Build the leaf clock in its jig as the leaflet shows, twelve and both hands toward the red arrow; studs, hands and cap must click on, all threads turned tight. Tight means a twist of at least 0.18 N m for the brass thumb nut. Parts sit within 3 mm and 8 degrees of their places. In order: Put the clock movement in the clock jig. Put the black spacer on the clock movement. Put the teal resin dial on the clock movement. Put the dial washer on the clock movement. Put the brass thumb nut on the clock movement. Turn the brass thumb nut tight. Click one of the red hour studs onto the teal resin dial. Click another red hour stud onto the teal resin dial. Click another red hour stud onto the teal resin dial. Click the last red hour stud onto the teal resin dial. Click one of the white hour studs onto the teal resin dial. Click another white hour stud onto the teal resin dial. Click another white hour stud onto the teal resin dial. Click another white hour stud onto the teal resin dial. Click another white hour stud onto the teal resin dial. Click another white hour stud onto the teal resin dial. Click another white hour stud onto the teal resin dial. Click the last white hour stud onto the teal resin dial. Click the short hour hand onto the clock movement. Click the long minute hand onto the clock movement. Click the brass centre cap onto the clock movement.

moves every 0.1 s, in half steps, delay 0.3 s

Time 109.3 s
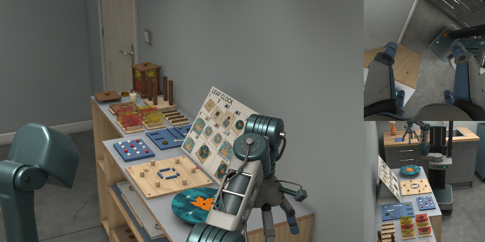C522 R545668487500600500401500483161t500407658i593500658m500593658r407500658e516642433

hold
R500496500
R500486500e500486500
R500472500e499470498
R500460500e500458500
R500450500e502456504
R500446500e503456503
R500450500e504456498
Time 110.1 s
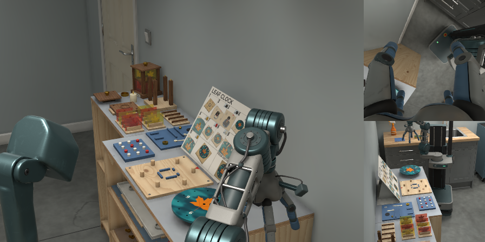C522 R545664487500600500401500483161t500407658i593500658m500593658r407500658e516639433

R500454500e503456497
R500456500e500456500
R500456500e497456499
R498454501e499456498
R500454500e501456497
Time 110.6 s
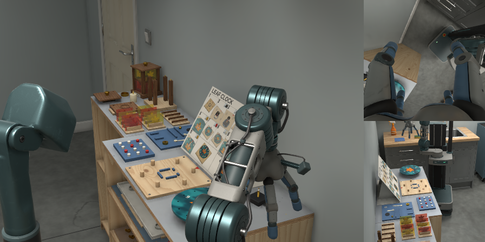C522 R545652487500600500401500483161t500407658i593500658m500593658r407500658e517626434

R500456500e498456501
R500456500e498458501
R500462500e496458500
R500474500e496464495
Re498480496
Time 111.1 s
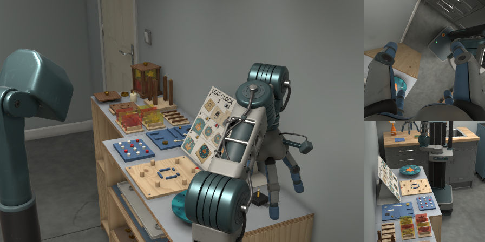C522 R545638487500600500401500483161t500407658i593500658m500593658r407500658e516614434

hold
hold
hold
R500498500
hold
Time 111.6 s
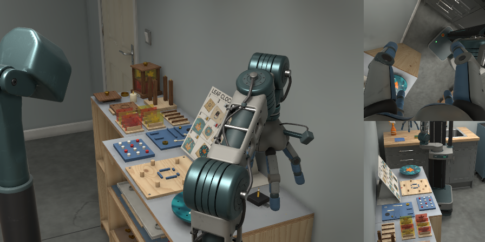C522 R545634487500600500401500483161t500407658i593500658m500593658r407500658e516607433

B500500506
B500500517
B500500532
B500500544
R498500501 B500500555
B500500563
R498498501 B500500569
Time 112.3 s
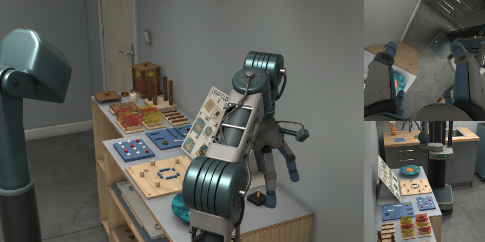C522 R542634490500600500402500478161t500407658i593500658m500593658r407500658e515607435

B500500572
B500500573
B500500573
B500500569
B500500563
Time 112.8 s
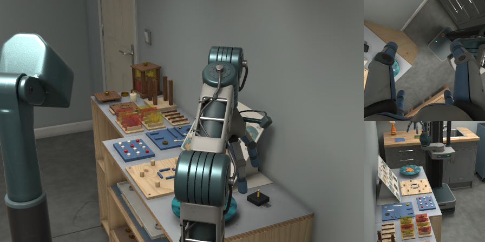C522 R522634503500600500411500455161t500407658i593500658m500593658r407500658e509607443

R500500500 B500500555
B500500545
B500500533
B500500519
B501500507
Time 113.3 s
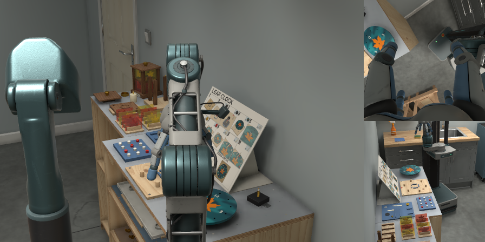C522 R499634510500600500425500434161t500407658i593500658m500593658r407500658e502607449

R502500498 B504500500
B509500499
B516500500
B523500501
B529500502
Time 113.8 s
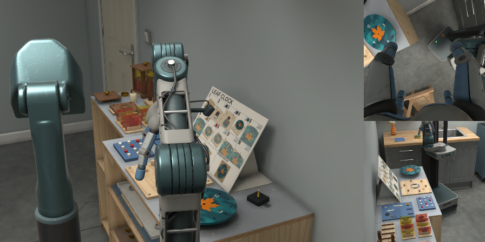C522 R492634512500600500430500429161t500407658i593500658m500593658r407500658e499607451

B535500502
B541500502
B546500502
B550500503
B555500503
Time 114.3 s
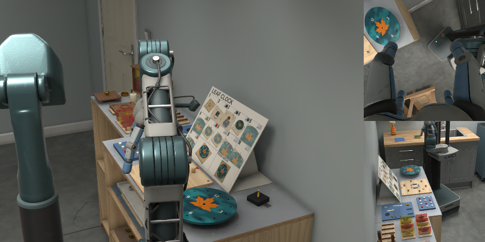C522 R482634521500600500430500429161t500407658i593500658m500593658r407500658e489607461

B559500503
B563500503
B565500504
B568500504
B570501504
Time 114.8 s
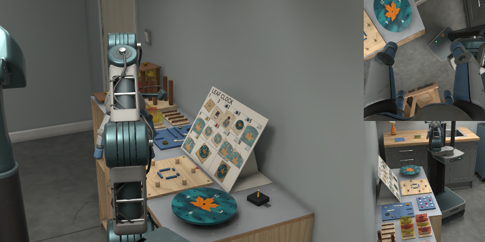C522 R460634542500600500430500428161t500407658i593500658m500593658r407500658e468607481

B571501504
B571500502
B571500501
B570500503
B569500504
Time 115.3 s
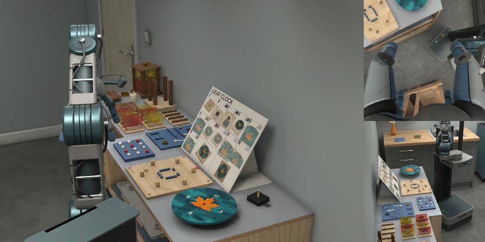C522 R431634568500600500432500427161t500407658i593500658m500593658r407500658e440607508

B568501504
B565501504
B562500502
B558500501
B554500502
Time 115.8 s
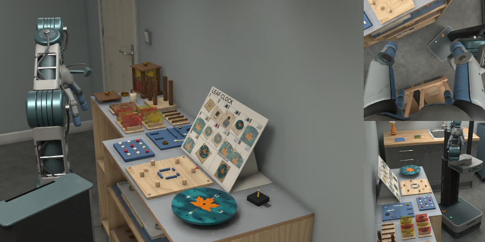C522 R402634595500600500432500426161t500407658i593500658m500593658r407500658e411607534

B550500503
B545500502
B540500502
B534500502
B528500502
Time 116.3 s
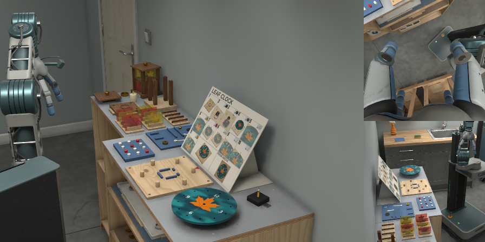C522 R377634616500600500433500426161t500407658i593500658m500593658r407500658e387607556

B522500501
B516500501
B509500501
B503500500
B502500496
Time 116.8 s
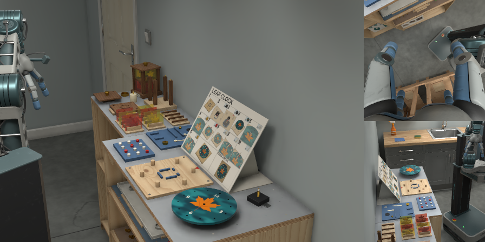C522 R363634628500600500434500425161t500407658i593500658m500593658r407500658e374607568

B503500491
B505500485
B508500479
B510500473
R500500502 B512500468
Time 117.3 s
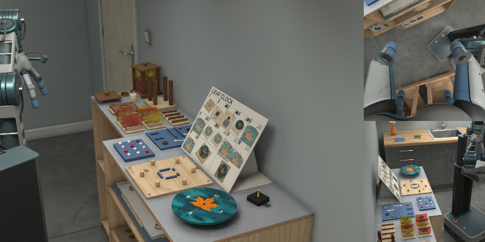C522 R362634630500600500433500426161t500407658i593500658m500593658r407500658e372607570

B514500464
B516500459
B518499454
B520499449
B522499445
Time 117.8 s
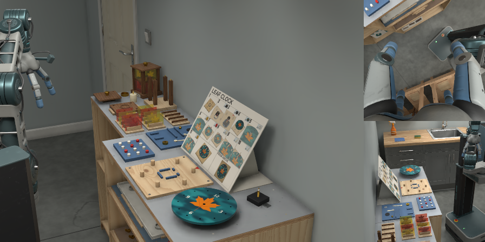C522 R368634633500600500425500433161t500407658i593500658m500593658r407500658e371607572

R500500500 B524499441
B525499437
B526499433
R502500500 B528498429
B529498426
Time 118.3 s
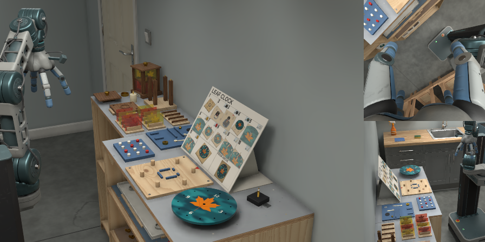C522 R379634636500600500414500450161t500407658i593500658m500593658r407500658e371607576

B530498425
B531498422
B532498419
R500500500 B533497418
B533497416
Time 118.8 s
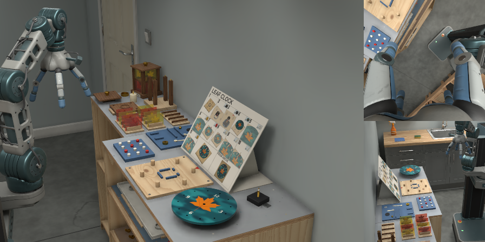C522 R394634638500600500404500472161t500407658i593500658m500593658r407500658e371607582

B533497416
B533497417
B534497417
B534497417
B533497417
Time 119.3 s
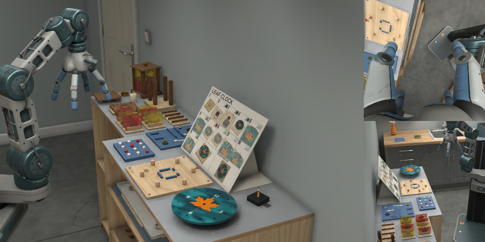C522 R415634633500600500400500507161t500407658i593500658m500593658r407500658e374607588

B533497418
B532497420
B532497422
B531497424
B530497427
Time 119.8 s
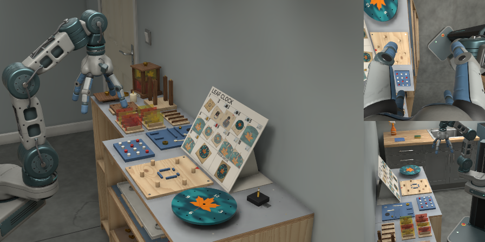C522 R432634623500600500408500538161t500407658i593500658m500593658r407500658e378607594

B529497429
B528497432
B526498436
R500500500 B525498440
B523498442
